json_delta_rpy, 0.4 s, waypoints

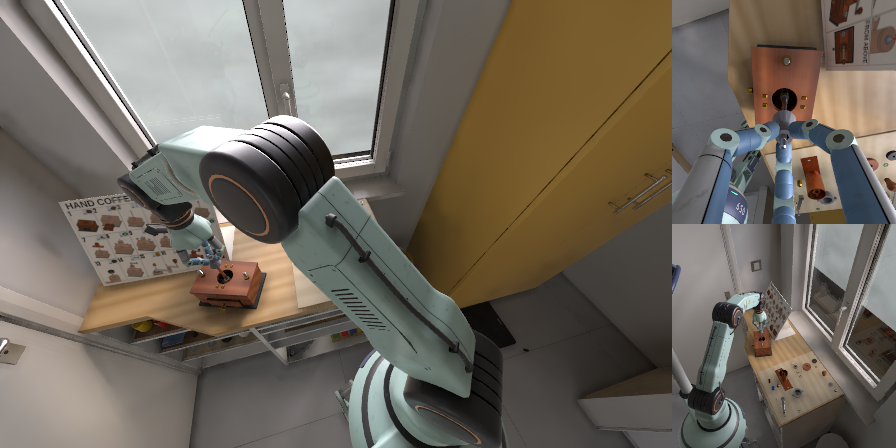R 494 316 205, -2 -1 -100, 51 -86 0, 12, tips 0 -14 146, 12 7 146, -12 7 146. Base. Camera 37 173 733, 57 -31 -76, -48 -88 0

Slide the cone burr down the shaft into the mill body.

{"arm": {"position": {"x": 0.0, "y": 0.0, "z": -50.0}, "rotation": {"roll": 0.4, "pitch": -0.9, "yaw": 2.7}, "grip": 0.00, "thumb": {"thumb_x": 0.0, "thumb_y": 11.3, "thumb_z": -5.9}, "index": {"index_x": -15.3, "index_y": -9.1, "index_z": -9.6}, "middle": {"middle_x": 14.3, "middle_y": -9.6, "middle_z": -9.0}}, "base": {"forward": -0.2, "left": 0.0, "turn_left": 0.0}}
